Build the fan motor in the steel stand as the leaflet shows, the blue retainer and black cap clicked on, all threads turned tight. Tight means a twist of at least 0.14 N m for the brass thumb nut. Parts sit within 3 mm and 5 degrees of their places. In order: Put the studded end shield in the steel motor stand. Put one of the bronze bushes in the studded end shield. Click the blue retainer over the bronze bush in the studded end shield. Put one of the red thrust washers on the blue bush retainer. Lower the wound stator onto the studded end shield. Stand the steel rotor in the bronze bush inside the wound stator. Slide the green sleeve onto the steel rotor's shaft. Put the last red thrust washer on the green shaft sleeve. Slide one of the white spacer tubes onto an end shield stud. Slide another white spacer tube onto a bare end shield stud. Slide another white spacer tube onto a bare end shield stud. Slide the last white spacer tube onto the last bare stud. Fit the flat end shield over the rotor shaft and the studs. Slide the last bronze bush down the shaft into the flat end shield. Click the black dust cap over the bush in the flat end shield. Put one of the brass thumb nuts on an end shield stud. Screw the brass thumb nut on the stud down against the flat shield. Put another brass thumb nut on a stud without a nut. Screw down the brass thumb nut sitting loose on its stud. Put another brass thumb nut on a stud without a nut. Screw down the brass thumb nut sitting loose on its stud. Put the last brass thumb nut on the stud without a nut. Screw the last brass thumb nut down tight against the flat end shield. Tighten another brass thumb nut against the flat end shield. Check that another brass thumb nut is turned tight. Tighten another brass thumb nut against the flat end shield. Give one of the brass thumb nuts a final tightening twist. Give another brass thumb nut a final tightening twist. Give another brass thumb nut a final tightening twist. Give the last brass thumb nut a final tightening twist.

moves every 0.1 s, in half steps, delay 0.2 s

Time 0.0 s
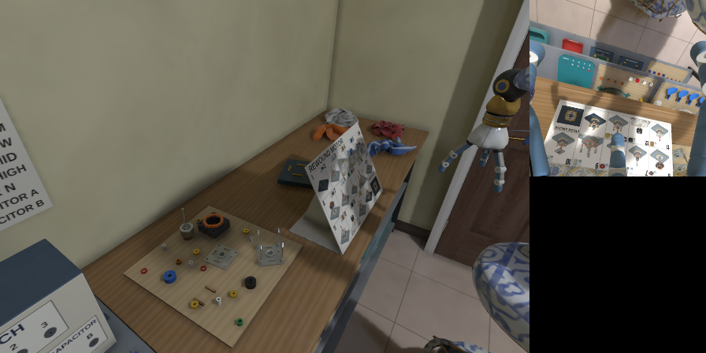C532 R652610432500600500425499433142t500418647i571541647m429541647e679514363

hold
R500494500
R500482500e500482500
R500468500e499464503
R500456500e500458500
R500450500e502460496
R500452500e501460497
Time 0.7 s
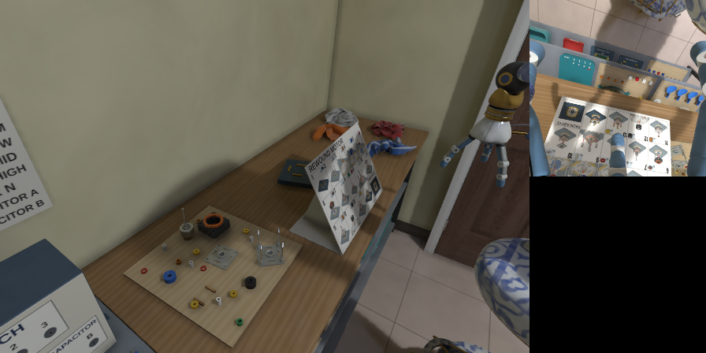C532 R652606432500600500425499433142t500418647i571541647m429541647e679510363

R500460500e500460500
R500462500e500460500
R500462500e500460500
R500466500e499460503
R500482500e499468505
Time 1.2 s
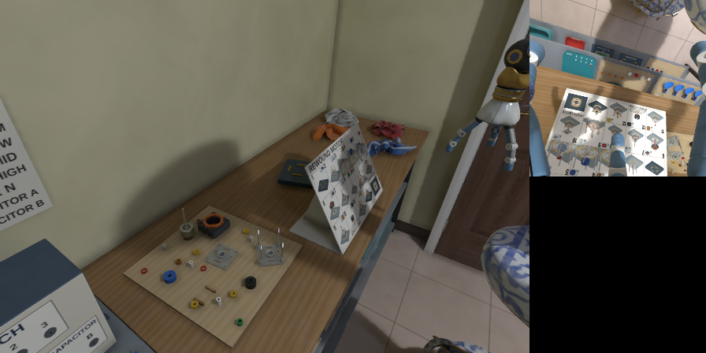C532 R652592432500600500425499433142t500418647i571541647m429541647e679499362

hold
hold
hold
hold
R500496500
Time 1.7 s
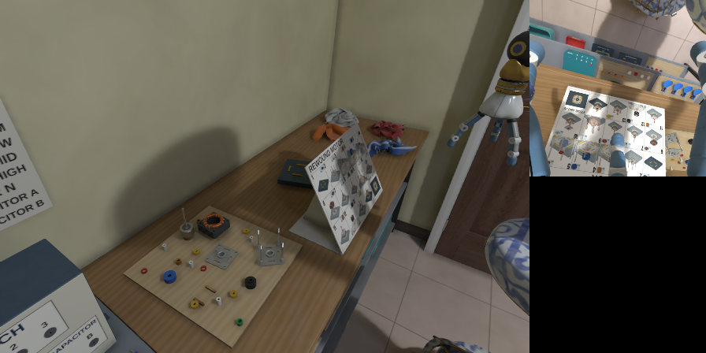C532 R652589432500600499425499433142t500418647i571541647m429541647e679493363

R500484500
R500474500
R500482500
hold
R501498502
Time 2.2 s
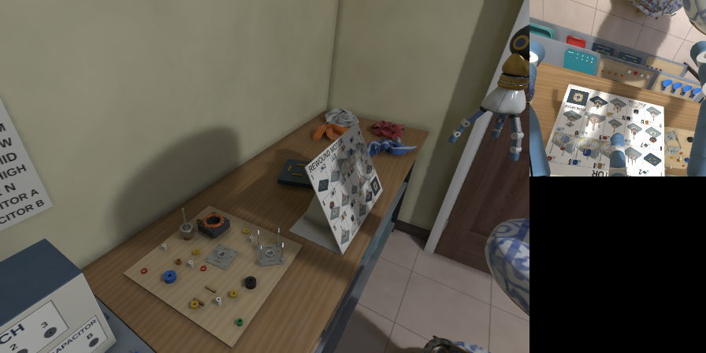C532 R652585432500600500425499433142t500418647i571541647m429541647e680493362

hold
hold
hold
B502500501
B506502503
B513503506
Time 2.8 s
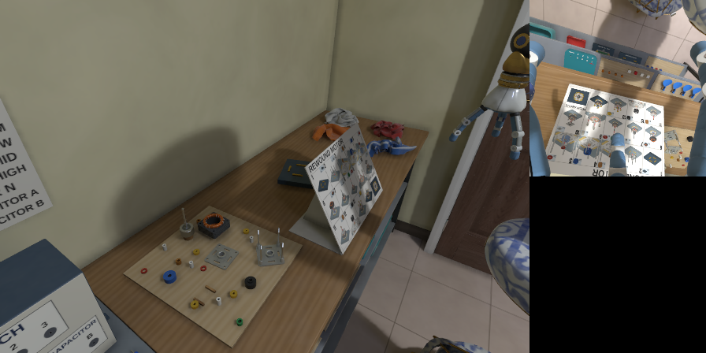C532 R652585432500600500425499433142t500418647i571541647m429541647e680493361

B520505509
B526507512
B531508514
B535509516
B539510518
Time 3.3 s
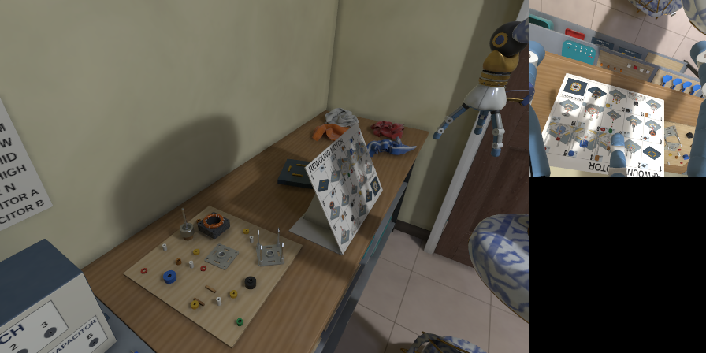C532 R643585436500600500427499431142t500418647i571541647m429541647e672493366

B543511520
B545512521
B546512521
B545511521
B545512521
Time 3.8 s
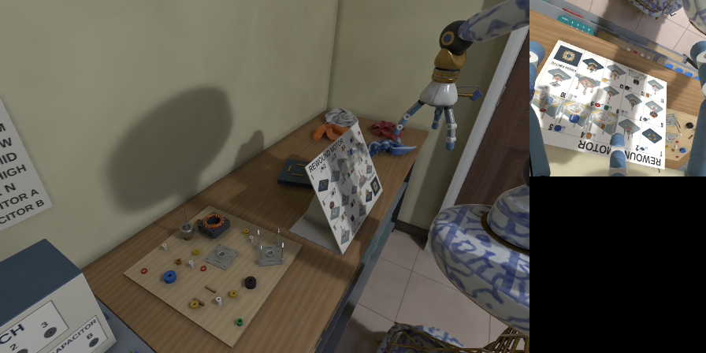C532 R614585446500600499433499426142t500418647i571541647m429541647e652493377

B542511519
B539510518
B535509516
B530507513
B524506511
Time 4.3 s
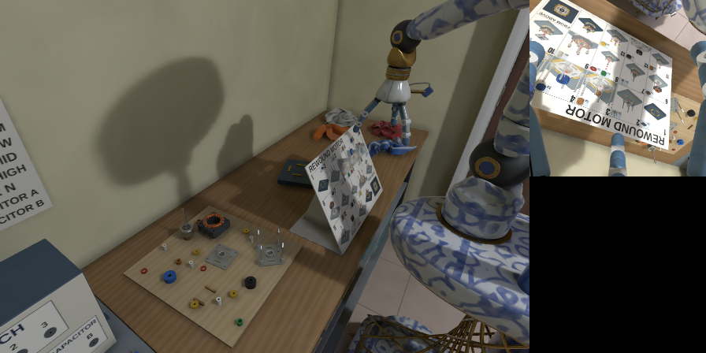C532 R587585453500600499439499421142t500418647i571541647m429541647e629493388

B517504508
B511503505
hold
hold
hold
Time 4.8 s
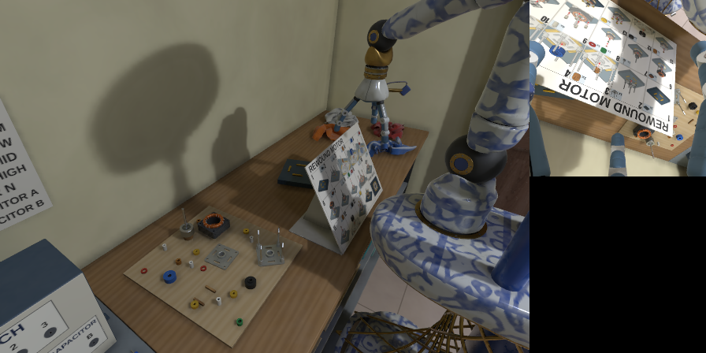C532 R576585455500600499441499419142t500418647i571541647m429541647e618493392

R500500500
hold
hold
R501498502
R496486514t500506500i495497500m505497500
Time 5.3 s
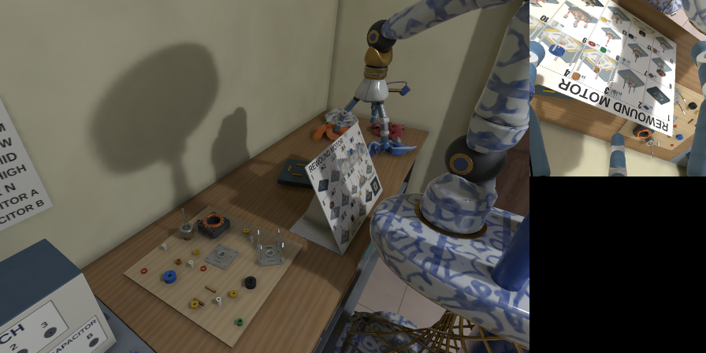C532 R575585455500600499441499419142t500418647i571541647m429541647e617493392

R491476528t500512500i490494500m510494500
R483484556t500511500i490494500m510494500
R477496582t500509499i491495499m509495499
R473500595t500506500i491495500m509495500
R470500601t500505500i490495500m510495500
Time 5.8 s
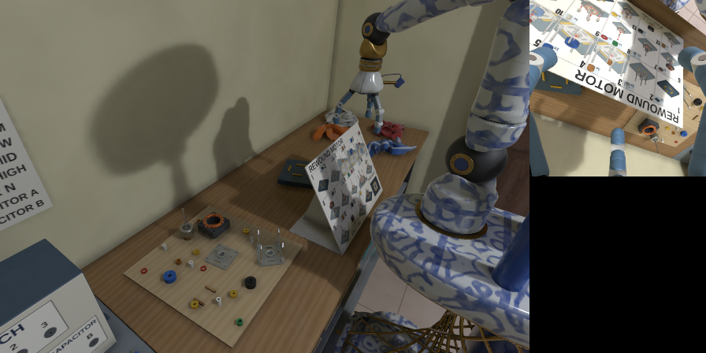C532 R573582464500600499441499419123t500430647i560535647m440535647e615493397

R470500601t500506500i490494500m510494500
R471500602t500507500i490494500m510494500
R471500602t500508500i490494500m510494500
R471502596t500508500i490494500m510494500
R475512582t500508500i496498500m504498500
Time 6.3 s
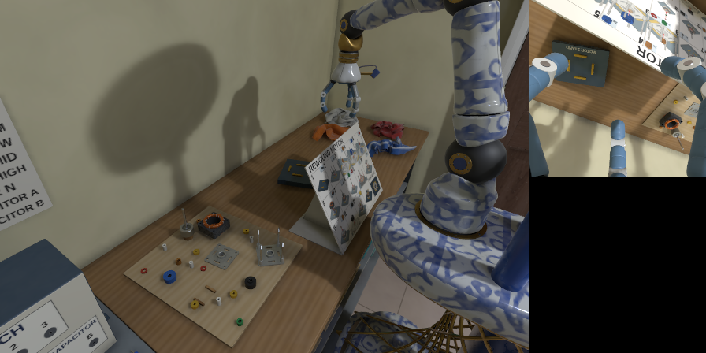C532 R565581489500600498441499419097t500439647i547527647m453527647e603498421

R481524563t500508500i496498500m504498500
R489532537504500501500t500508500
R496532514t500504500
R499518503t500505500
R500506500i495497499m505497499
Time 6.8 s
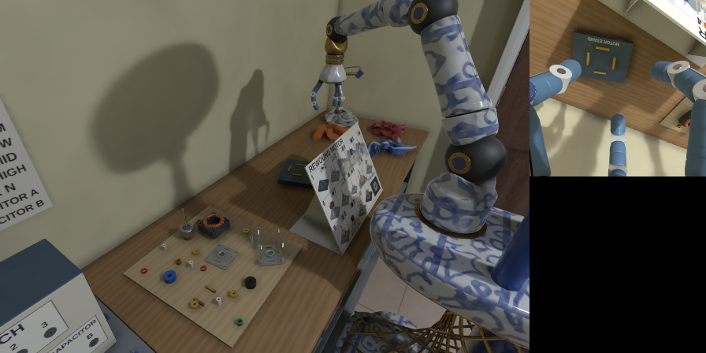C532 R559587509500600499441500419074t500453647i538522647m462522647e595508438

Rt500510498i486492497m514492497
Rt500501500i501500500m499500500
R500496500t500501500i500500501m500500501
R500476500t500505501i498499501m502499501
R500452500t500512500i490494500m510494500
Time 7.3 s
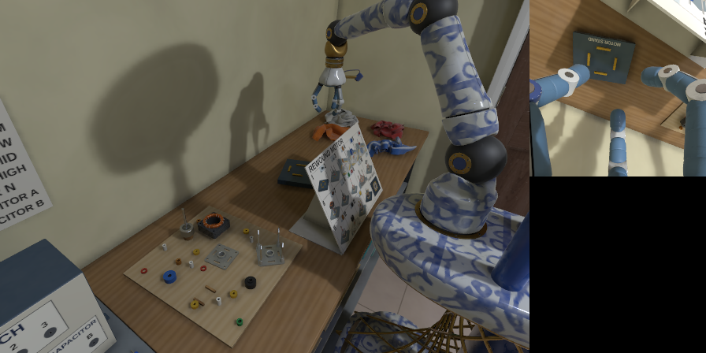C532 R559589509500600500441500419060t500459646i532518646m468518646e595509438

R500426500t500512500i490494500m510494500
R499412498500502500500t500512500i490494500m510494500
R497416492500508500500t500502499i498499499m502499499
R494430483501516502500t500505498i493496497m507496497
R491456473501526502500t500504500i497498500m503498500
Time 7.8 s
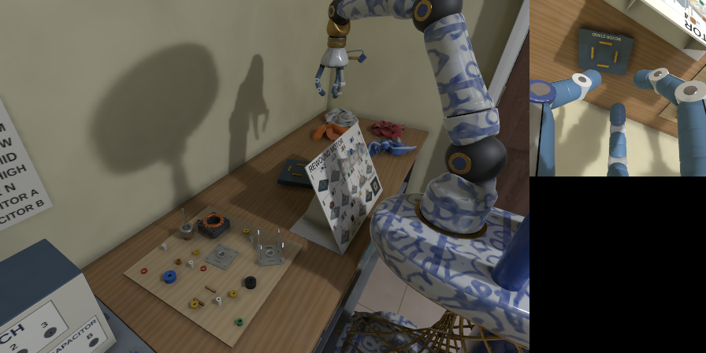C532 R559571509500600501440500420034t500474647i522512647m478512647e596507436

R489480466501534504500t500503501i498499501m502499501
R488494464502536506500t500502501
R489498461501534504500t500502499i497498499m503498499
R487500462499536504500t500507497i491495496m509495496
R487500462500536506500t500501500i498499500m502499500
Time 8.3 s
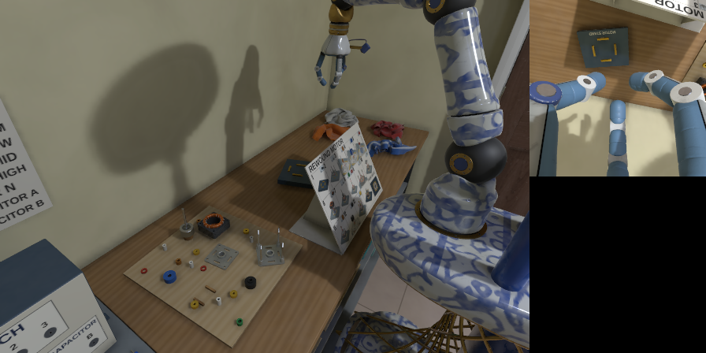C532 R556563501497600503420499440027t500478646i519511646m481511646e597503429

R487500462500536506500t500503499i496498498m504498498
R487500462499536504500t500497502i505503502m495503502
R487500462499534504500
R488498464500534506500
R487498462500536506500i502501501m498501501
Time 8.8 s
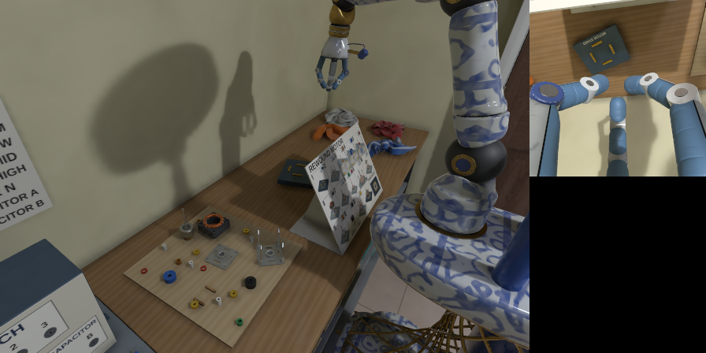C532 R553563491494600505405496468018t500481645i514508644m486508644e600498419

R487500462500536506500
R487500462498536507500
R487498462498536507500
R488498464498534507500
R488500464498534507500
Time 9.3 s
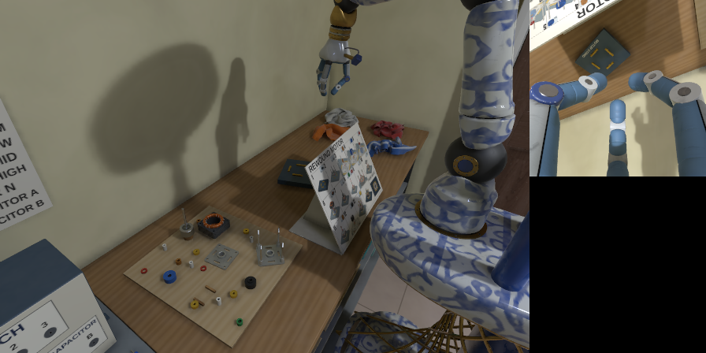C532 R549563479490599508401489506026t500479647i518511646m482511646e604495410

R487500462498536507500
R487498462498536507500
R487500462496534508500
R487500462496534508500
R487498462497536509500
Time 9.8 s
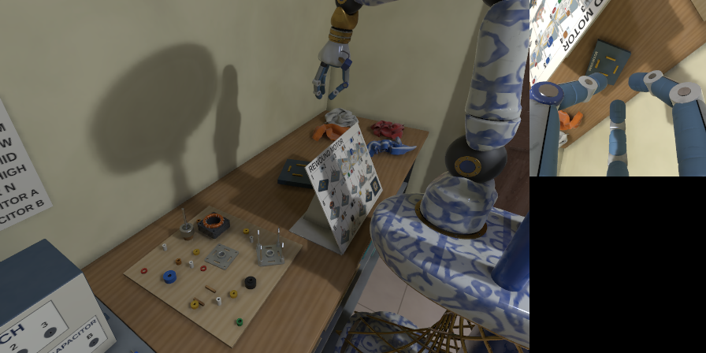C532 R545563469486598511410483539026t500479647i518511646m482511646e608494403

R487500462497536509500
R487500462496534508500
R488500464496534508500
R487500462497534509500
R487498460497534509500
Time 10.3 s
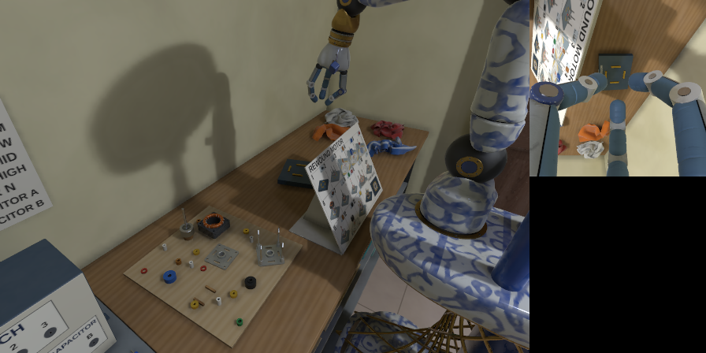C532 R542563459483598513427479565026t500479647i518511646m482511646e613493397

R488498464495534510500
R488500464494536508500
R487500462494536508500
R487500462495534510500
R487500462496534512500
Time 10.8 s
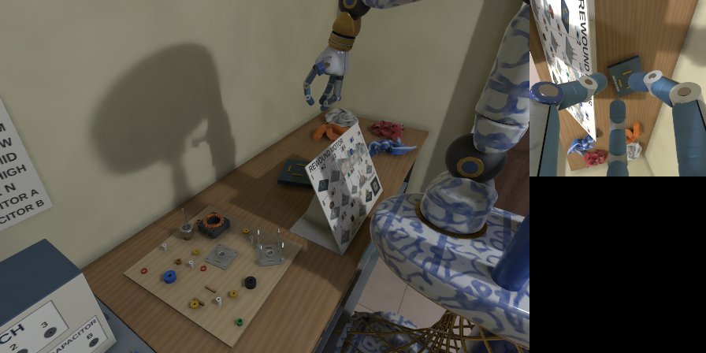C532 R538563448480597516459477588026t500479647i518511646m482511646e617493392

R487500462495534510500
R487498462493534511500
R487498462493534511500
R489500461493534511500
R488500464493532511500
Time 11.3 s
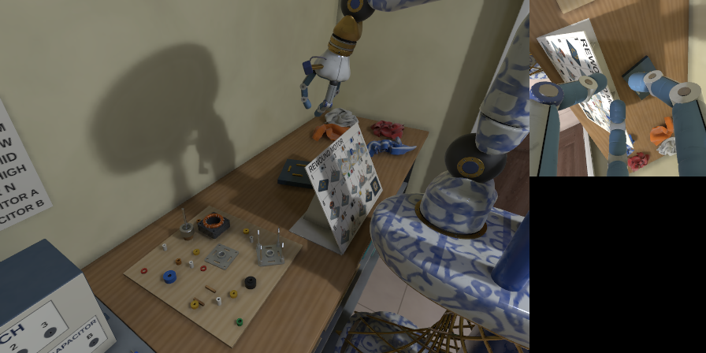C532 R535563438476595519489478597026t500479647i518511646m482511646e621493388

R486500465493532511500
R487500462494534513500
R487500462494534513500
R487498462491532511500
R487500462491534511500
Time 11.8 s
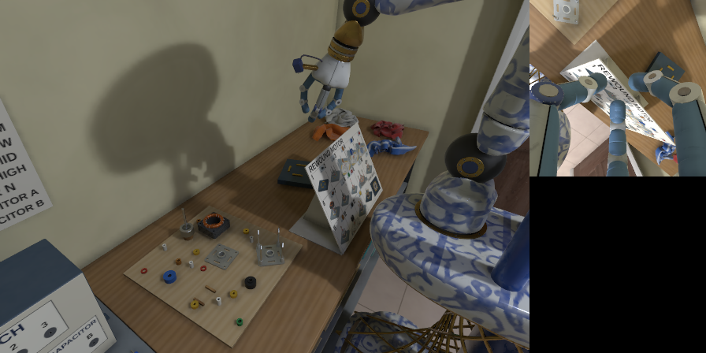C532 R531563427473594522527486595026t500479647i518511646m482511646e623493385

R487500462492534513500
R487500462492532513500
R488500464491532511500
R487500462492532513500
R487500462490532514500
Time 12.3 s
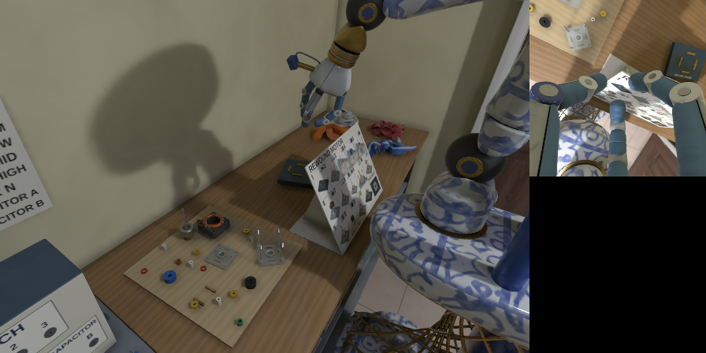C532 R527563416470592524557497582026t500479647i518511646m482511646e625494381

R487500462490532514500
R487500462490532514500
R487502462490534514500
R488506464489532512500
R490522470491528511500
